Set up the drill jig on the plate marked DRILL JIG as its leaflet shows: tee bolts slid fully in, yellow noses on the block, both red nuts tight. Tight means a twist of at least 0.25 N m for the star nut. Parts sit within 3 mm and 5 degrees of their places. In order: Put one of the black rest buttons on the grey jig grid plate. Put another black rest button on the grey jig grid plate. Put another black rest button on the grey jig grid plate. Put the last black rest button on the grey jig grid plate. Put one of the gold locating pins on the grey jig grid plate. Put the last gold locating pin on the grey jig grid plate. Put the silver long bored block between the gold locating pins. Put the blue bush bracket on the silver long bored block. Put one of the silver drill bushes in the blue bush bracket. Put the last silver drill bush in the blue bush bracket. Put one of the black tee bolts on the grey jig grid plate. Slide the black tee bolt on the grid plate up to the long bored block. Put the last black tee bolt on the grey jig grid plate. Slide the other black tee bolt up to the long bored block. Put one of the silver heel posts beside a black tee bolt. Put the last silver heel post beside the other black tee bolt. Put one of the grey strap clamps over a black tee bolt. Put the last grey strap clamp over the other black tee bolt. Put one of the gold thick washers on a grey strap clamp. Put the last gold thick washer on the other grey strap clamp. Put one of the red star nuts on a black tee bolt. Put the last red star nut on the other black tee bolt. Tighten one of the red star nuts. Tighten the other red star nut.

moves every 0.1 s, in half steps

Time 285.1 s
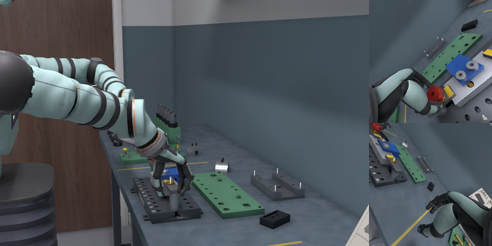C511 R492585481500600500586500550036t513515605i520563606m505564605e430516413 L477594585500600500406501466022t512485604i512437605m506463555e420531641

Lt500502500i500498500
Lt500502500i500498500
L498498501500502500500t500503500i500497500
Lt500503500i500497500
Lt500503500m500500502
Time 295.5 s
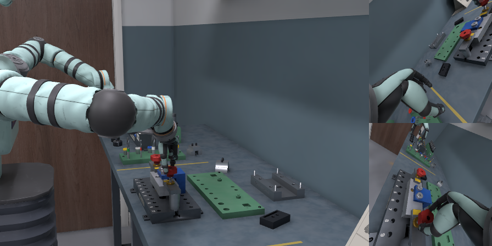C511 R489590543501600500537500593018t513518604i513560605m505537553e464535450 L449585638500600500400500499030t513490604i512432605m506464562e362513666

R497506499
R499506498
R499506498
R496506497
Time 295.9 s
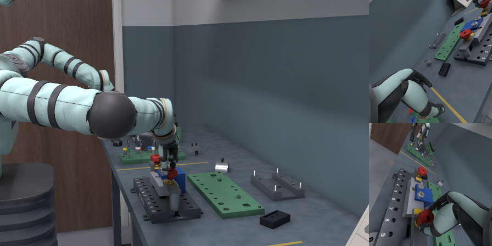C511 R489592543501600499537500593018t513518604i513560605m505537553e464536450 L449585638500600500400500499030t513490604i512432605m506464562e362513666

R496506497
R497504499
R499502498
hold
hold
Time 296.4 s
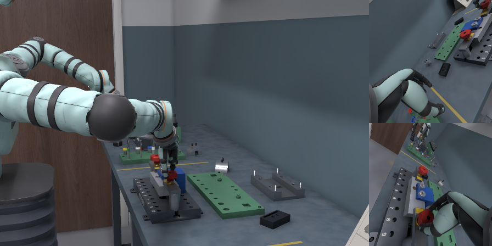C511 R489594543501600500537500593018t513518604i513560605m505537553e464537450 L449585638500600500400500499030t513490604i512432605m506464562e362513666

hold
L509496478501490502500i501499500
R497498499 L522496455501474502500
L536494434500458500500i500499500e584524497
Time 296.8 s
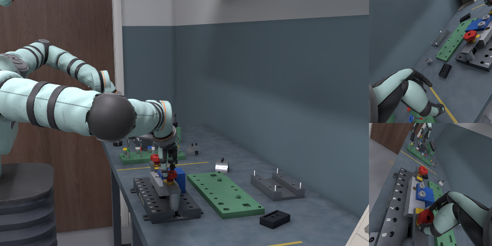C511 R488593543501600499537500593018t513518604i513560605m505537553e464537450 L452585632499600499401499486030t513490604i513431605m506464562e367515666

L543490417500444500500e615528488
L546490411500434500500e644524466
L547490408502430499500
L547490408502428499500
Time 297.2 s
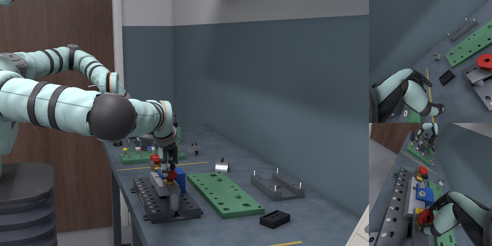C511 R489594543501600499537500593018t513518604i513560605m505537553e464537450 L463583613500600499420499440030t513490604i513431605m506464562e396520659

L544490412502430499500
L536490423503440501500
L530492432503452501500e589454398
L525498435501456502500e573388363
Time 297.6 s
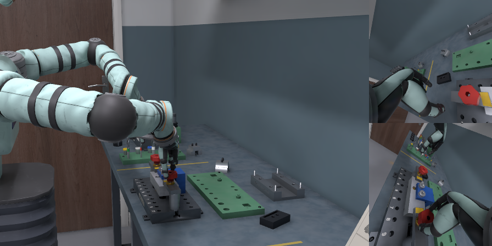C511 R489594543501600499537500593018t513518604i513560605m505537553e464537450 L471583596499600499453499412030t513490604i513431605m506464562e422514638

L528506436501452502500e560360316
L536510439502448499500e541404305
L529516456501462497500e524468364
L510526481499480498500e513502430
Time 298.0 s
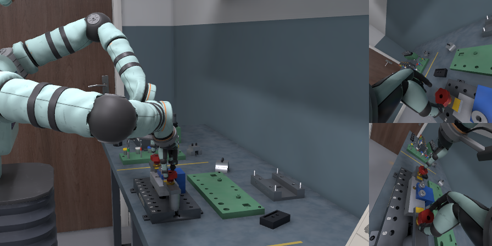C511 R489594542501600500537500593018t513518604i513561605m505537553e464537450 L477587584500600500483500401030t513490604i513431605m506464562e432494601

L500522500499492498500e508510471
hold
hold
hold
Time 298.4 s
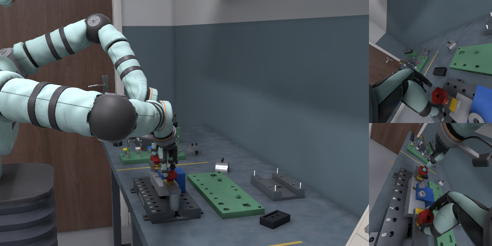C511 R488594543501600500537500593018t513518604i513561605m505537553e464537450 L477589585500600500485500401030t513490604i513431605m506464562e433495598

hold
hold
L496500502
L497508504
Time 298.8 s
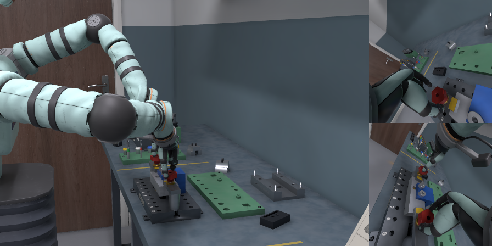C511 R489594542501600500537500593018t513518604i513561605m505537553e464537450 L477590585500600500485500401030t513490604i513431605m506464562e433495598

L499516503
L498518501
L498514501500500500500
L498506501
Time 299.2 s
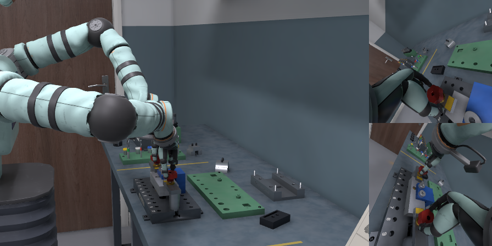C511 R489594543501600500537500593018t513518604i513561605m505537553e464537450 L478594585500600500485500401030t513490604i513431605m506464562e434498597

hold
L496498502
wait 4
L499496503
hold
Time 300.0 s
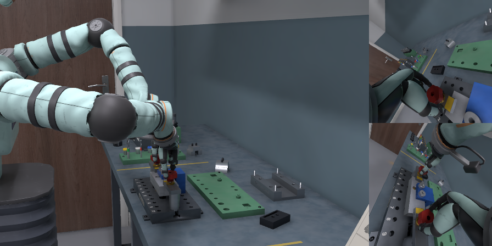C511 R489594543501600500537500593018t513518604i513561605m505537553e464537450 L478594585500600500485500401030t513490604i513431605m506464562e434498597

hold
hold
R500500500 L496498502t500494500i500505500
R502500499 L496498502500498500500
R499500498 L496498502500500500500i500505500
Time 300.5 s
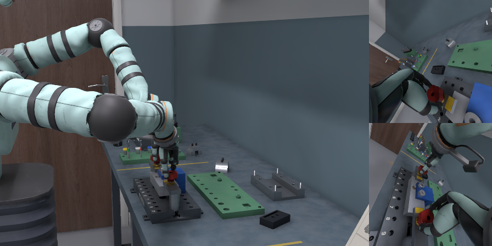C511 R489594542501600500537500593018t513518604i513561605m505537553e464537450 L478594585500600500486500401024t513486604i513435605m506464562e434498597

Lt500496500i500505500
Lt500497500i500505500
L498496501500502500500t500497500i500505500
L498496501500518500500t500499500i501502500
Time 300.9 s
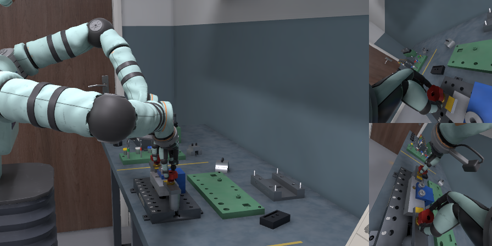C511 R489594542501600500537500593018t513518604i513561605m505537553e464537450 L478594585500600500483500402020t513484604i512439605m506464562e434498597

R498500501 L498498501500538500500t500494499i501506499m500500499
L498498501500562500500t500489498i501510498m500500497
L498498501500580500500t500488498i501511498
L496498502499588498500t500487498i502512498m500500497
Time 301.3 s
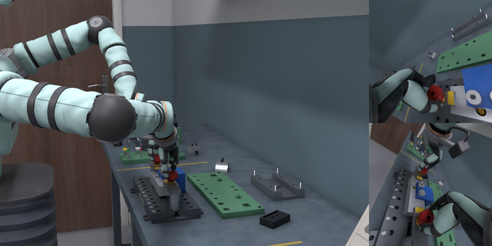C511 R489594542501600500537500593018t513518604i513561605m505537553e464537450 L478594585500600501437500422019t514483604i512439605m506463560e432496605

R498500501500502500500 L496496502497588499500m500500497e477498577
R498500501500512500500 L498498501498588501500i502513497
R497500499500526500500 L498498501500590500500m500500497
R497502499498552501500 L498498501499590498500e467512576
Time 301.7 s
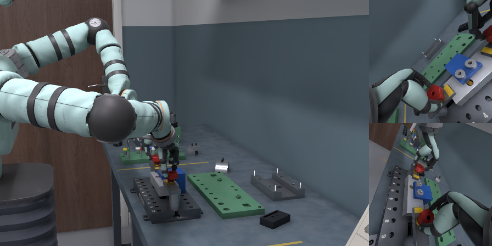C511 R489594542500600500550500586018t512518604i513561605m505537553e464537450 L478594585500600501402500480018t514482605i513439605m506463556e426497622

R497502499498578501500t503512498i502487498m500501499 L496498502497590499500
R497500499500588500500 L496498502498588501500m500500498
R498500501502590499500 L498498501498588501500
R498502501500590500500 L500498500498590501500
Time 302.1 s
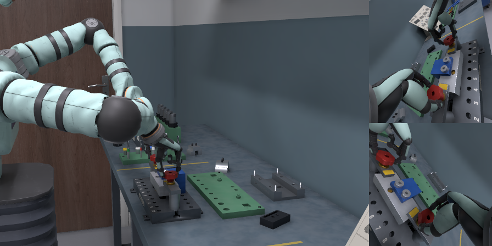C511 R489594542499600500593500537018t513518604i514561605m505538552e466539457 L477594585500600501411500546018t514482605i513439605m506463554e421497632

R497502499500590500500e517494577 L500498500498590501500m500499499
R497502499497590499500 L500496500500588500500
R497500499497588499500 L498496501500584500500e523510470
R497500499497570499500 L498498501498568501500
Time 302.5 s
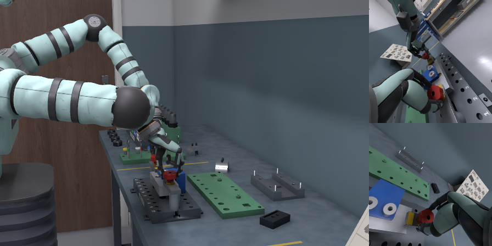C511 R489594542500600500596500474018t513518605i514561605m505538552e469536473 L478594585500600500457500590019t514483605i513440605m506462553e424495624

R496500500497550499500 L498498501498548501500e511528503
R490502503498538501500e503450553 L497496499500540500500
R488506504499536503500e491368586 L497498499500538500500e510528502
R492506497499548503500e458314637 L499498498500546500500e511540508
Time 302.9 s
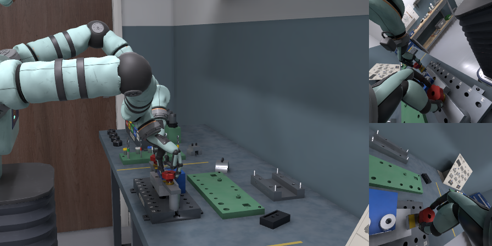C511 R488595543499600499584500446017t514520604i514563606m505538552e469520487 L478594585500600500488500599019t514483605i513440605m506462553e426500625

R499498494499568503500e425344659 L498496501500562500500e515552503
R504492498500570500500e426420631 L497498504500564500500
R503492501501542497500e458472567 L498498501500538500500e516530492
R501492497
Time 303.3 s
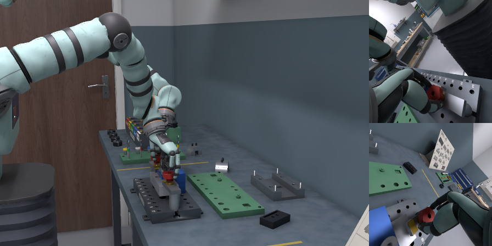C511 R489594543500600500558500418018t514519605i514562606m505538552e456498512 L478594586500600499524501597019t513483605i513440605m506462553e429508624

R500494496
Ri501485496
L496496500
hold
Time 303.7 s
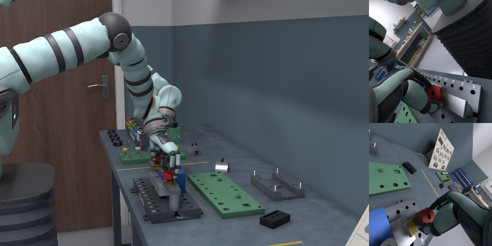C511 R489594542499600500558500418018t514518605i513561606m505538552e456498513 L478594585500600500524500597019t513483605i513440605m506462553e429508624

hold
R499494498t501509498i500490498 Lt500491498i501509498
R502494499t500503499i500497499 Lt500497500i500503500
Rt500499500i500501500 Lt500501500i500499500
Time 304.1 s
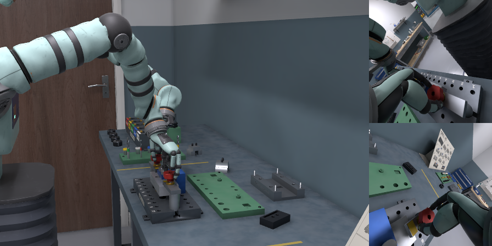C511 R490594543499600500558500418020t514517605i513561606m505538552e456498513 L478594586500600500524500597020t513483605i513439606m506462553e429508625

R499496498500498500500 L497496499500498500500t500501500i500499500
R499496498500480500500t500499500i500502500 L497496499500480500500t500502500i500498500
R499496498500456500500t500498500i500502500 L497498499502456499500t500502500i500498500
R499496498502430499500t500494500i500506500m500500502 L496498497502430499500t500505500i500495500m500500501
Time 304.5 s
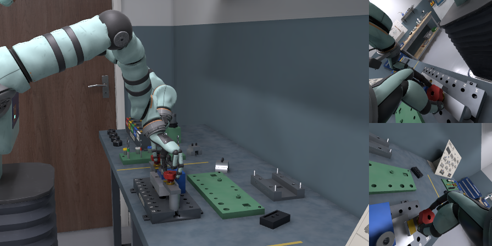C511 R490594543499600499576500434023t514515605i513564606m505538552e457496510 L478594586500600500500500600024t513486605i513436606m506462553e427506627

R496498497502410499500t500493500i500506500m500499505 L498496496500410500500t500506500i500494500m500501505
R495498496500400500500e528498420 L498496496500402500500m500501506
R496498497500400500500m500500505e539520392 L498496496500400500500t500502500m500501506
R498498496503400501500m500500505 L498496496499398498500m500500504
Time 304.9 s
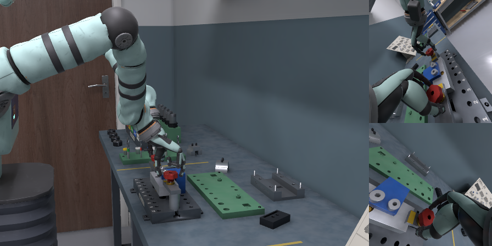C511 R489594543500600499600500504031t513509605i513569606m505537558e462496493 L477594586499600500432500573031t513491605i513431606m506464560e422497629

R502498495503400501500t499500500m500500505 L499496498499400498500m500500503
R500498496503400501500e509514414 L499496498502400499500
R499498498503400501500 L499496498502400499500e517494464
R499498498502398499500 L497496499502400499500e519524488
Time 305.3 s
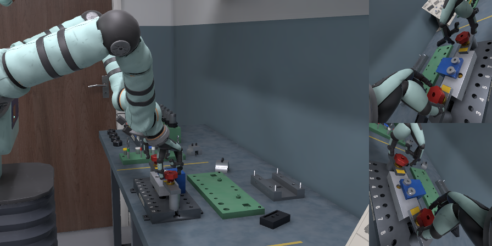C511 R490594542500600499569501572031t513509605i513569606m505537562e465498475 L478594585500600499400500505031t513491605i513431606m506464562e424491623

R498498501502398499500 L495500503501400502500e525538487
R499496503503400501500 L496498502501400502500e532534466
R500496500501400502500e496490554 L497500499503400501500
R499496498501400502500e508520537 L496500497503400501500
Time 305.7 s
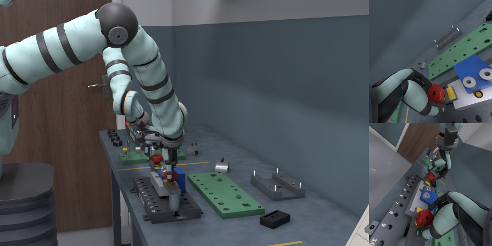C511 R490594543501600500498500600031t513509605i513569606m505537562e463494480 L478594586499600499425499434031t513491605i513431606m506464562e429497616

R498496496499400503500e518548513 L498496496502402499500
R500498496498400501500e523568506 L499496494502412499500
R500498496500408500500e521568514 L497496495503428501500
R499500498498444501500 L498496496500458500500e508508460
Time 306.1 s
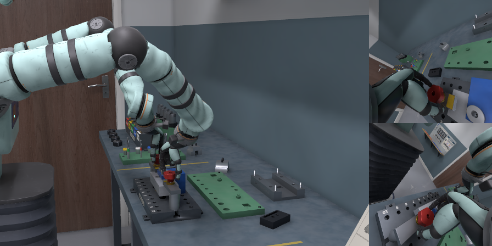C511 R490594542500600501434500576031t513509605i513569606m505537562e467506483 L478594585500600500476500403031t513491605i513431606m506464562e433497600

R499498503498482501500
hold
L496496502
hold
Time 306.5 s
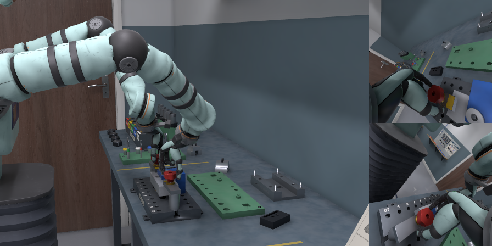C511 R490594543500600500432500573031t513509605i513569606m505537562e467508484 L477594585500600499478500402031t513491605i513431606m506464562e433497598

hold
hold
R498498501 L500498500
R496498502
